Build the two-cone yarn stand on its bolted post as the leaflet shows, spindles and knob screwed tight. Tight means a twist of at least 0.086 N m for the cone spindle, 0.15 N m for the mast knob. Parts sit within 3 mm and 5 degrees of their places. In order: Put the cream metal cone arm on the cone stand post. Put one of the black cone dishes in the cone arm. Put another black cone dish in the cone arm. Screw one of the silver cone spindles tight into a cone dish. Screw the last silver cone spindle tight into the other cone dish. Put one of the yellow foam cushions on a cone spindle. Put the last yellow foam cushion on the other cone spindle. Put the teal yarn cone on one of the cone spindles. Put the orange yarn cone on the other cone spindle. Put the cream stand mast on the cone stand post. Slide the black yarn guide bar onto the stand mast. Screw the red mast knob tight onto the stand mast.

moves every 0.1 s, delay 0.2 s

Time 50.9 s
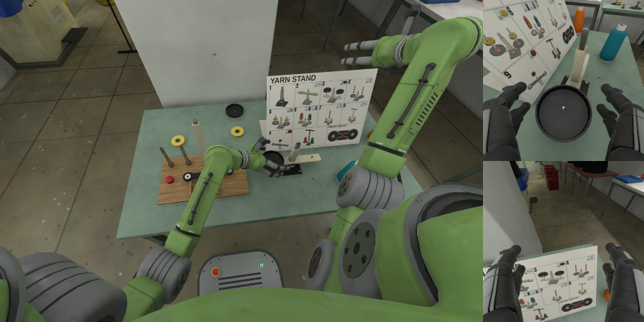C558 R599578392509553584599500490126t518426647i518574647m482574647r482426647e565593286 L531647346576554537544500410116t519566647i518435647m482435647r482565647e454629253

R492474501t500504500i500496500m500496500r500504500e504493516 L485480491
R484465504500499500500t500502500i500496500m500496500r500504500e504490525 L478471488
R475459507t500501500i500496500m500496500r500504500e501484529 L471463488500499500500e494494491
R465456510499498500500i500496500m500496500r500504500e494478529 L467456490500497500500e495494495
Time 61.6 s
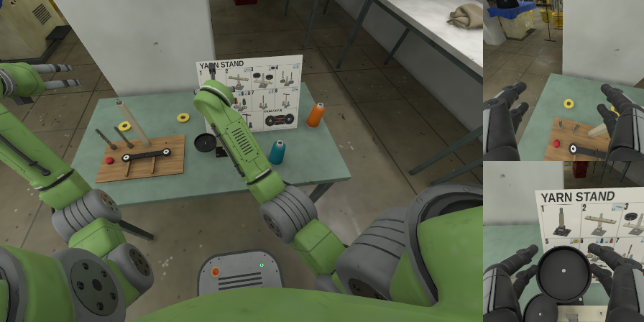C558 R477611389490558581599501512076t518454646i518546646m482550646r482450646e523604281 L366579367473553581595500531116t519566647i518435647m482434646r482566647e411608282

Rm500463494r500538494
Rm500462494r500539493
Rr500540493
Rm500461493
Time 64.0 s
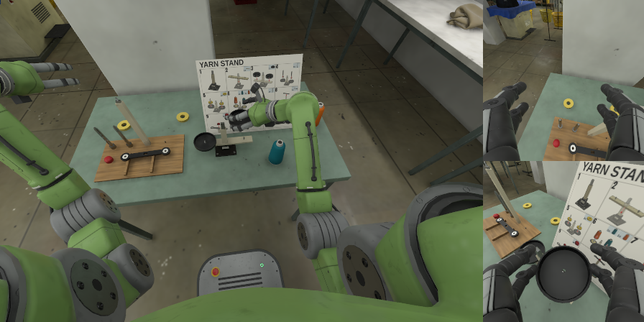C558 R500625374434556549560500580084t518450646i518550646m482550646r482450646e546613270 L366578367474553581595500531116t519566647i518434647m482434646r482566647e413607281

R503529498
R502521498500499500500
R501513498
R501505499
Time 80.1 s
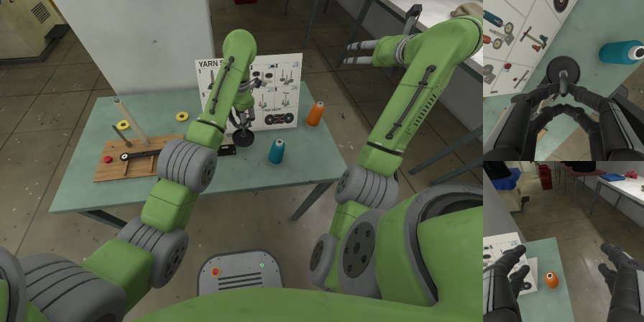C558 R599578392508553584599501490116t518434647i518566647m482566646r482434647e568598290 L499624370500600501546500411007t519511646i518488646m482495644r482506644e472584301

L500499508500559500500e502496508
L502499507500559500500e503496508
Re500499502 L504499506501559500500e504498508
L506499505501560500500e505498507
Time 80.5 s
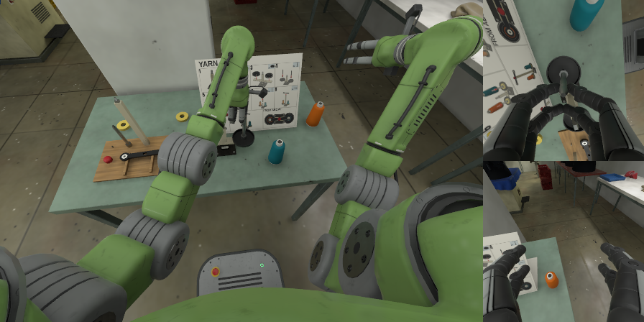C558 R599578392508553584599501490116t518434647i518566647m482566646r482434647e568598290 L498624374500600500460500408007t519511646i518488646m482495644r482506644e472582304

L507499503500560500500
Re500499501 L508499501500559500500e505500506
Re500498501 L508500500500559499500e505499504
Re500498501 L508500498500560500500e505500502
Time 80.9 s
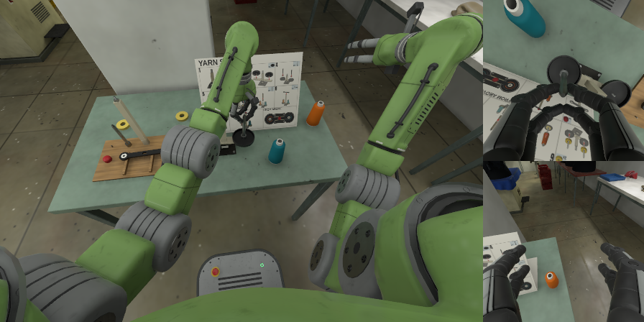C558 R599577392508553584599501490116t518434647i518566647m482566646r482434647e568597290 L502623376500600500403500474007t519511646i518488646m482495644r482506644e475581307

L507500496501560500500e505500499
L506500494500559500500e504500497
L505500492500559500500e503502497
L504500491500559500500e502503496
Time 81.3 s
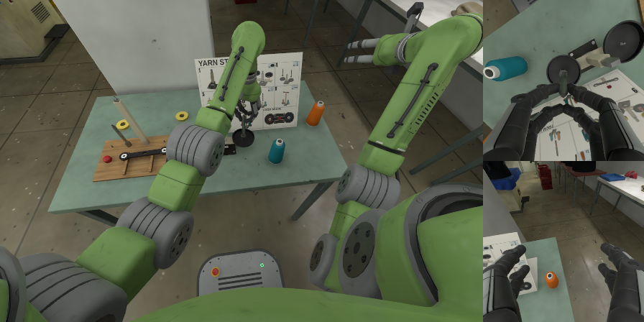C558 R599577392508553584599501490116t518434647i518566647m482566646r482434647e567597289 L505623376500600500413500550007t519510646i518488646m482495644r482506644e476581307

Re500500501 L501500490500559500500e500501494
Re500501501 L499500489500560500500e499501493
Re500502501 L497501489500560500500e498503493
L495501490500559500500
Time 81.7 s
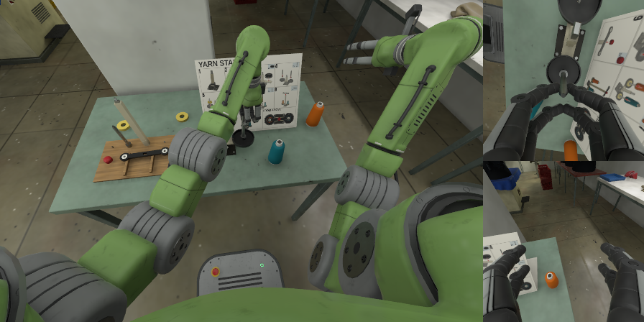C558 R599578392508553584599501490116t518434647i518566647m482566646r482434647e567597289 L507624373499600500484500599007t518510646i518488646m482495644r482506644e477582305

L493500491500559500500
L492500493499560500500t500485493m500515492
L491500495499555500500
L494500496500534500500
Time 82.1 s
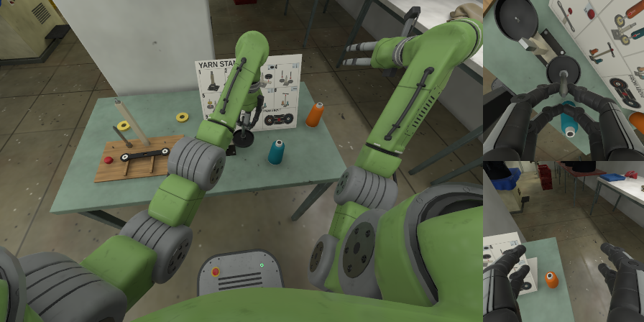C558 R599579392508553584599501490116t518434647i518566647m482566646r482434647e567598290 L506625369499600500575500567007t518511646i518488646m482495644r482506644e475587301

L497500498500512500500
hold
hold
Lt500489495i500516493m500511495r500489495
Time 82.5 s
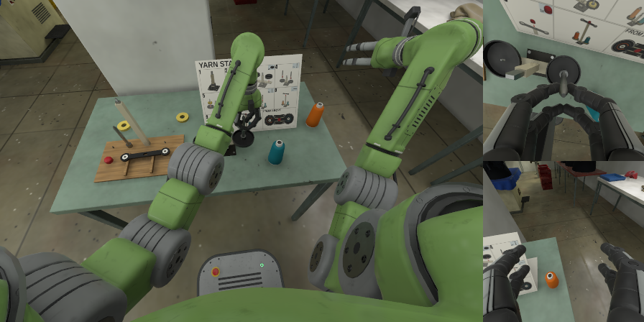C558 R599579392508553584599501490116t518434647i518566647m482566646r482434647e567598290 L504625368499600500595501530007t518511646i518488646m482495644r482506644e475589301

Lt500496498i500506498m500504498r500496498
L499500498500499500500t500501500i500499500m500499500r500501500
L499500499500497500500t500501500m500499500r500501500
L500500499500490500500t500501500i500498500m500498500r500501500
L502500500500479500500t500502500i500498500m500498500r500502500
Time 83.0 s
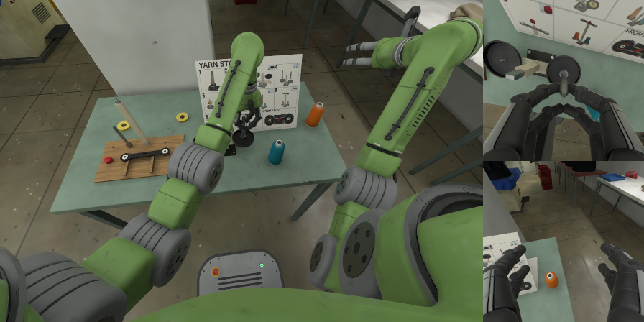C558 R599579392508553584599501490116t518434647i518566647m482566646r482434647e567598290 L504625368499600500595501531010t518513646i518487646m482493644r482507644e475589301

L504499502500464499500t500504500i500496500m500494500r500505500
L505498504500451499500t500505500m500493501r500507501
L505499505501445500500t500503500i500497500m500493502r500507502
L504499506501444500500m500495502r500505502
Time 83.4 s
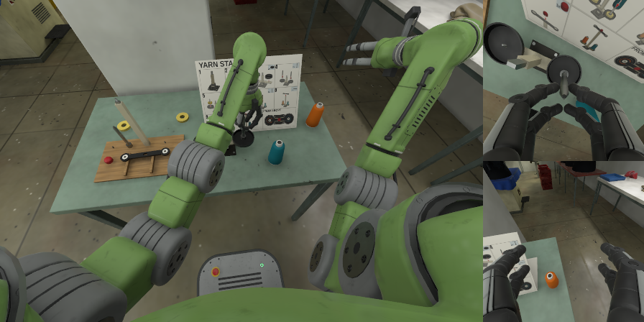C558 R599579392508553584599501490116t518434647i518566647m482566646r482434647e567598289 L505625369500600499574501567016t518516646i518484646m482489644r482511644e476585302

L501499507500444500500m500496501r500504501
L499498507500443500500e501491508
L497499507501443500500e500498507
L496499507501444500500e499498506
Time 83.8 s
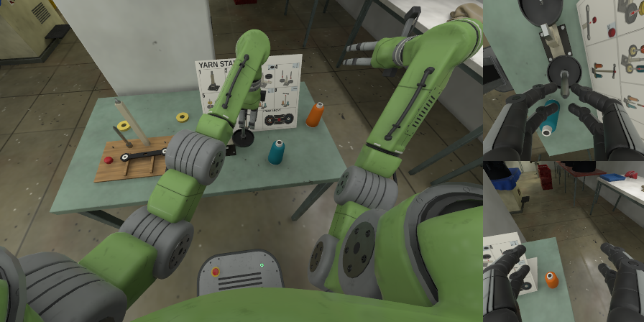C558 R599579392508553584599501490116t518434647i518566647m482566646r482434647e567598289 L507625372499600499510501600020t518518646i518482646m482484646r482516646e476580303

L494498506501444500500e498497506
L492500504500444500500e497500504
L492499503500443499500e496500504
L491499501500443499500e496501502
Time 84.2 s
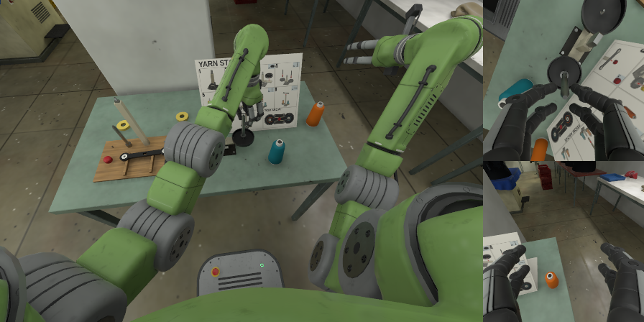C558 R599578392508553584599501490116t518434647i518566647m482566646r482434647e567598290 L506624375500600499432500573020t518518646i518482646m482482646r482518646e476578305

L490499499500444500500e496502500
L490499498500444500500e496502499
L491499496500444500500e496502498
L491500494500443500500e496504497
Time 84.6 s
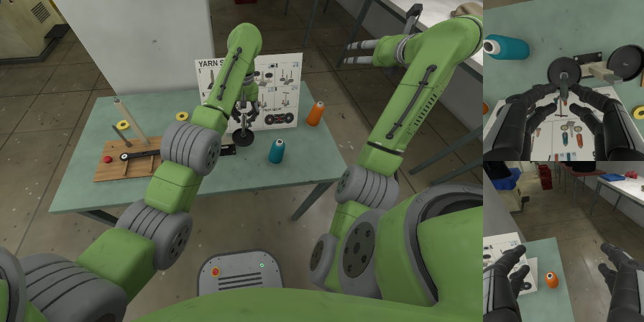C558 R599578392508553584599501490116t518434647i518566647m482566646r482434647e568597290 L502624376501600500401501486020t518518646i518482646m482482646r482518646e474578306

L493499493500443500500e496504496
Re500501501 L494499492500444500500e497501494
L496499491500444500500e498502495
L498500490500443500500e499505495
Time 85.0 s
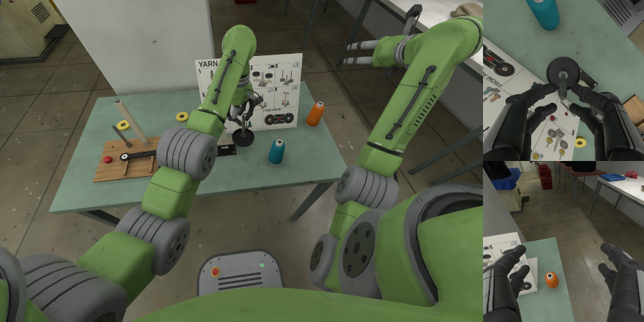C558 R599578392508553584599501490116t518434647i518566647m482566646r482434647e568598290 L499624375501600500437501422020t518518646i518482646m482482646r482518646e472580304

L499500489500443500500e500503495
Re500500500 L501499490500444500500e500500494
L503499491500444500500e501501497
Re500502501 L504500492500443500500e502500497
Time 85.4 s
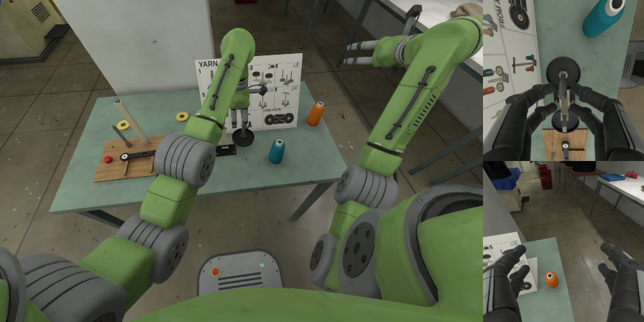C558 R599578392508553584599501490116t518434647i518566647m482566646r482434647e568598290 L498625371500600501517501402020t518518646i518482646m482482646r482518646e471582300

L506499493500443500500e503499499
L506499495500448500500
L504499497500468500500
L501499498500488500500
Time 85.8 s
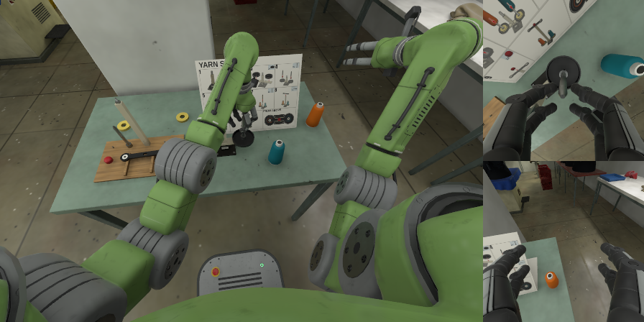C558 R599579392508553584599501490116t518434647i518566647m482566646r482434647e568599290 L500625368499600501585501448020t518518646i518482646m482482646r482518646e472582298

hold
hold
L498499499t500498500i500502500m500502500r500498500
Lt500496500i500504500m500504500r500496500
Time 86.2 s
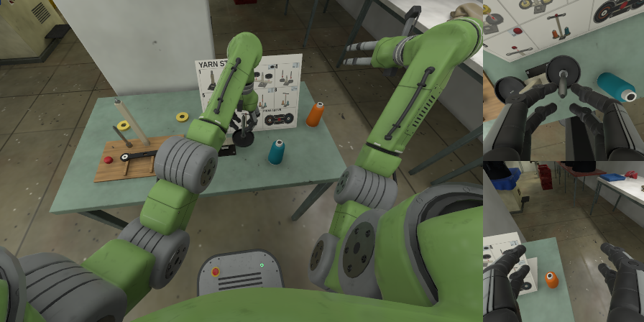C558 R599579392508553584599501490116t518434647i518566647m482566646r482434647e568599290 L502625368499600500597501475020t518518646i518482646m482482646r482518646e473580298

L498499499t500496500i500504500r500496500
Lt500496500i500504500m500504500r500496500
Lt500496500i500504500m500504500r500496500
Lt500496500i500504500m500504500r500496500
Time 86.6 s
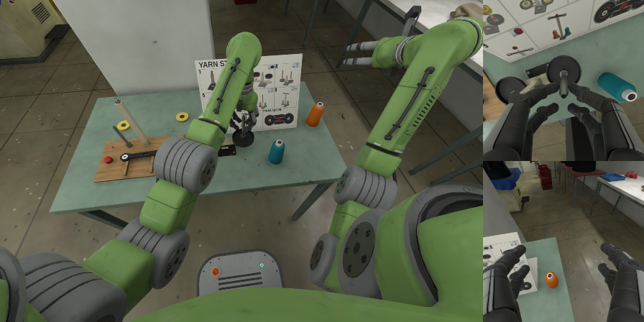C558 R599579392508553584599501490116t518434647i518566647m482566646r482434647e568599290 L501625368499600500597501475013t518514646i518486646m482485646r482514646e472580298

Lt500496498i500505498m500504498r500495498
Lt500489495i500516492m500514493r500486493
Lt500483491i500525487m500522488r500478488
L499499499500504499500m500518491r500482490
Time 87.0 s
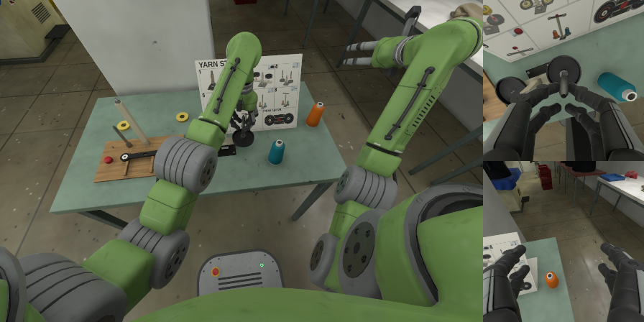C558 R599579392508553584599501490116t518434647i518566647m482566646r482434647e568599290 L501625368499600500597501475009t518512646i518488646m482491645r482509645e472580298

Re500499501 L496499500500524499500t500483492i500524488m500518491r500482491e499509504
L493499502500546500500t500483492i500525487r500481490
L492499504500556500500t500481491i500527486m500520489r500480489
L493498506500558500500t500482491i500526486
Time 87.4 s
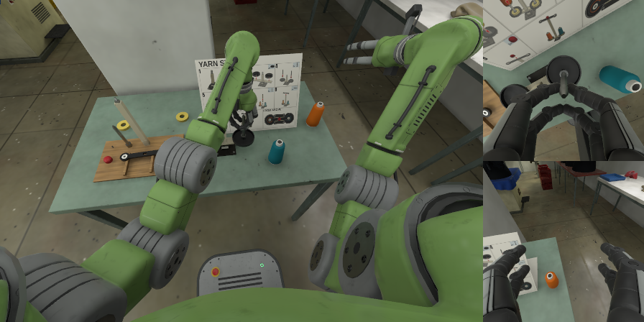C558 R599578392508553584599501490116t518434647i518566647m482566646r482434647e568597290 L500624368500600500588500452006t518511646i518489646m482495643r482505643e472581298

L495498507501559500500m500519489r500481489e499501507
L497499507500558500500t500483492i500525487m500518490r500482490e500497506
L499499507500558500500e501496508
Re500500501 L501499507500559499500e502499509
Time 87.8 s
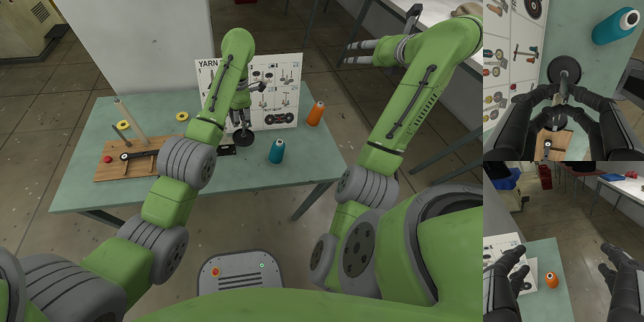C558 R599578392508553584599501490116t518434647i518566647m482566646r482434647e568598290 L498624371500600500519501402006t518511646i518489646m482495643r482505643e472584301

Re500498501 L503498507500559499500t500484492i500524488m500517491r500483491e503499509
L504498506501558500500e504497508
L506498504501558500500i500523488m500516491
Re500499501 L507499502500558500500e505499507
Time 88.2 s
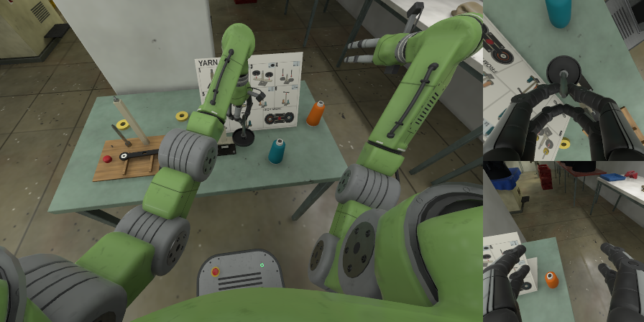C558 R599577392508553584599501490116t518434647i518566647m482566646r482434647e568597289 L499623375500600500437500423006t518511646i518489646m482495643r482505643e472582305

Re500498501 L508499501500558500500e505498505
L508498500500558500500
L508499497500558499500e505500502
L507499495500558499500e504499499
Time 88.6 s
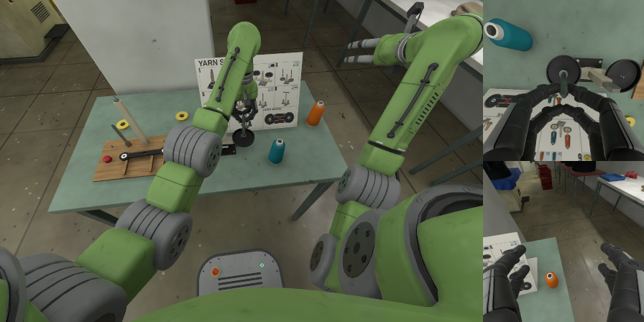C558 R599577392508553584599501490116t518434647i518566647m482566646r482434647e567596289 L503624376500600499400500510006t519511646i518489646m482495643r482505644e475581307

L506499493500559500500e504499498
L505499492500559500500e503500497
Re501503503 L503499491500558500500e502500495
L502500490501558500500e501501494
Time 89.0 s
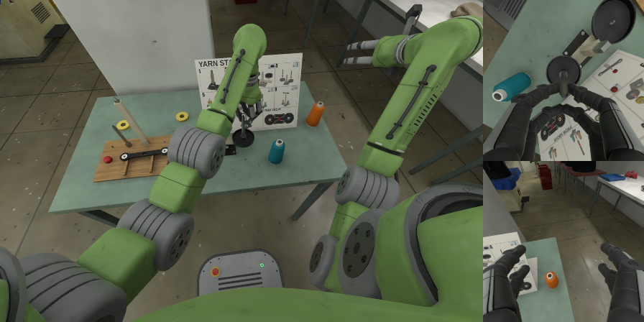C558 R599578392508553584599501490116t518434647i518566647m482566646r482434647e567597289 L506625374500600499444501583006t519511646i518489646m482495643r482505644e476582306

Re500501501 L500500490500558500500e500501493
Re500501501 L498499490500558500500e499501494
L496500490500558500500
L494500491500558500500
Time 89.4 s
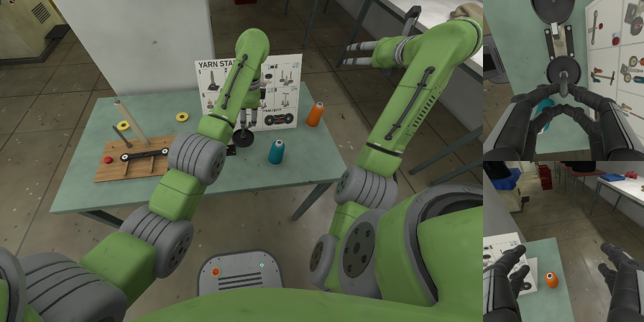C558 R599579392508553584599501490116t518434647i518566647m482566646r482434647e567598289 L507625371500600500517500599006t518511646i518489646m482495643r482505644e476583304

L493499492500558500500
L492499494500554500500
L494499496500534500500
L497499498500512500500
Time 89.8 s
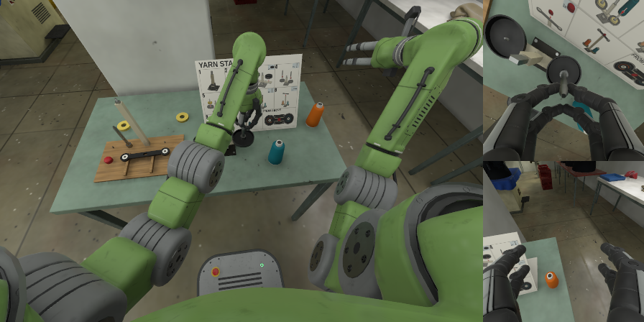C558 R599579392508553584599501490116t518434647i518566647m482566646r482434647e567598290 L505625368500600500586500551006t518511646i518489646m482495643r482505644e475588301

hold
hold
Lt500488495i500518492m500512494r500488494
Lt500496498i500506498m500504498r500496498
Lt500501500i500499500m500499500r500501500
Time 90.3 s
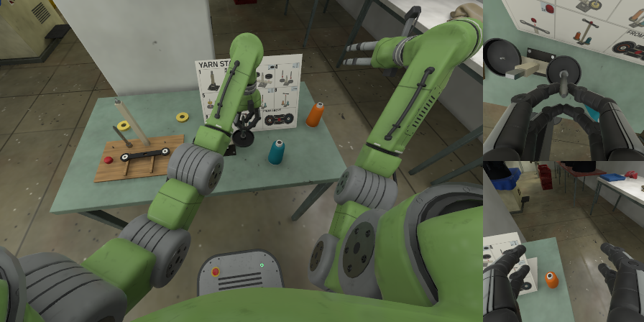C558 R599579392508553584599501490116t518434647i518566647m482566646r482434647e567599290 L504625368500600500595500533007t518511646i518489646m482494643r482505644e475590301

L499499498500498500500t500501500i500499500m500499500r500501500
L501499499500489500500t500501500i500498500m500499500r500501500
L502499500500479500500t500502500i500498500m500498500r500502500
L504499502500464500500t500503500i500497500m500497500r500503500
L505499504500451500500t500503499
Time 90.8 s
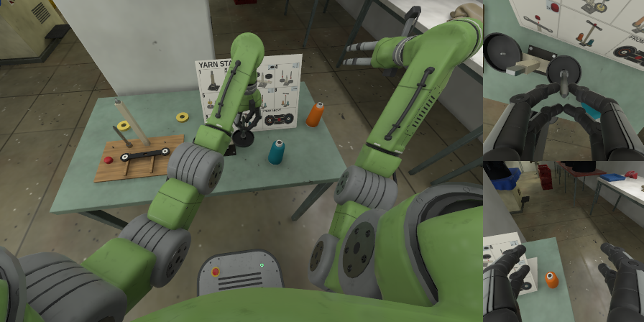C558 R599579392508553584599501490116t518434647i518566647m482566646r482434647e567599290 L504625368500600500590500543012t518514647i518487646m482492644r482507644e475589301

L505499505500445500500m500497500r500503500
L503499506501444500500t500501500i500498500m500495501r500505501
L501499507501444500500m500494502r500506502
L499499508500443500500m500495502r500506502e501491507
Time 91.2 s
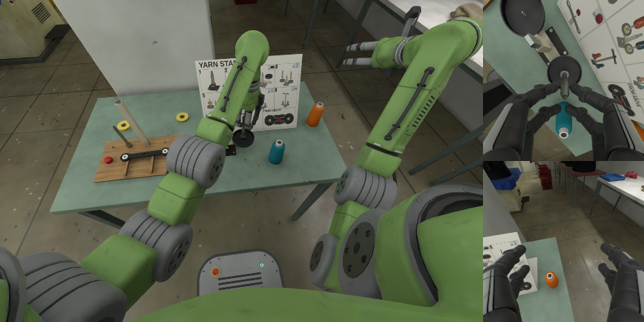C558 R599579392508553584599501490116t518434647i518566647m482566646r482434647e567599290 L507625370499600499529501596018t518517646i518484646m482488644r482512644e476582302

L497498507500444499500i500499500e500496508
L496499506501444500500m500498501e499498507
L494498506501444500500e498498506
L492499504500444500500e497499505
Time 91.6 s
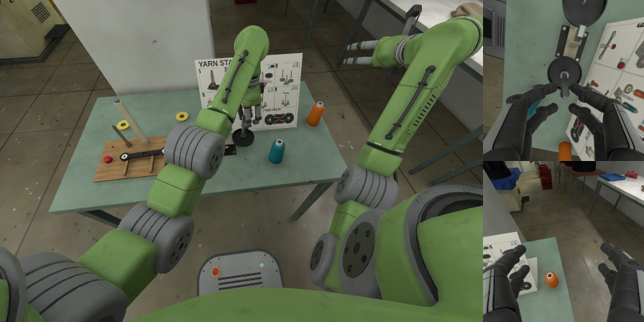C558 R599578392508553584599501490116t518434647i518566647m482566646r482434647e568598290 L506624374500600499456501590019t518518646i518483646m482484646r482517646e476579304

L491499503500444500500m500499500e496500504
L491499502500444500500e496500502
L491499500501444500500e495502500
L491499497501444500500e495503498
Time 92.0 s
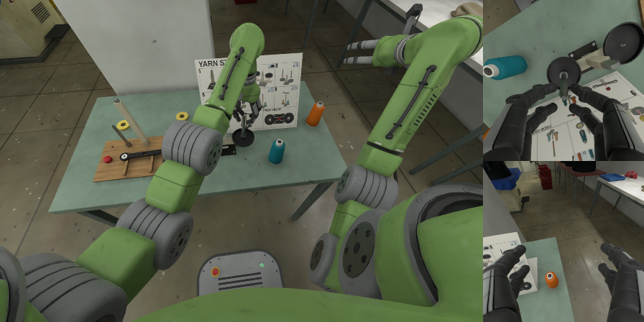C558 R599578392508553584599501490116t518434647i518566647m482566646r482434647e568598290 L503624376500600499404500527020t518518646i518482646m482482646r482517646e475578306

L490500495500443500500e495503498
L491499494500443500500e495503498
L492499493500444500500e496504497
L494500492500444499500e497504496
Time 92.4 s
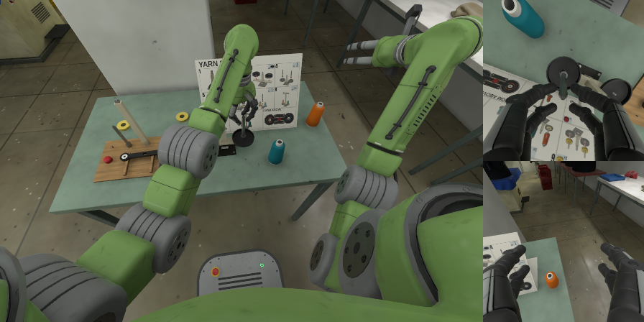C558 R599578392508553584599501490116t518434647i518566647m482566646r482434647e568598290 L500625375500600500416500445020t518518646i518482646m482482646r482517646e473579305

Re500501501 L496500491500444499500e497501494
L498499490500443500500e499502494
L500499489500444500500e500504495
Re500501501 L501500490500444500500e501501495
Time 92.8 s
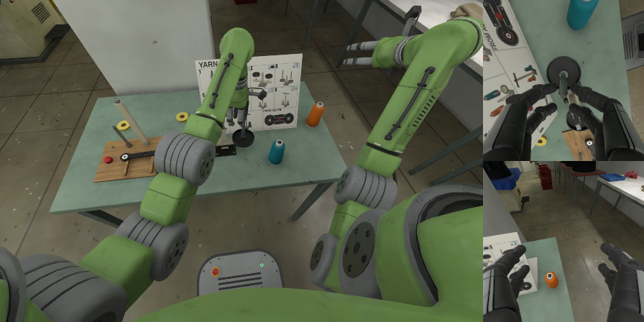C558 R599579392508553584599501490116t518434647i518566647m482566646r482434647e568599290 L498625373501600501486501401020t518518646i518482646m482482646r482517646e471581302

L503499491500444500500e501500497
L504499492500444500500e503501498
Re500501501 L505499493500444500500e503499498
Re500501501 L507499494500447500500e503496499
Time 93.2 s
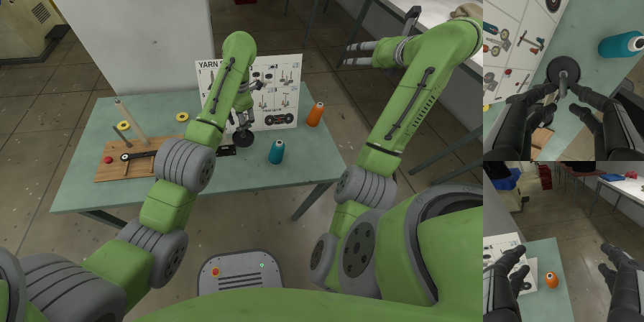C558 R599579392508553584599501490116t518434647i518566647m482566646r482434647e568599290 L499625369500600501564501423020t518518646i518482646m482482646r482517646e471582299

Re500501501 L504500496500467500500e502497500
L501499498500488500500
hold
hold
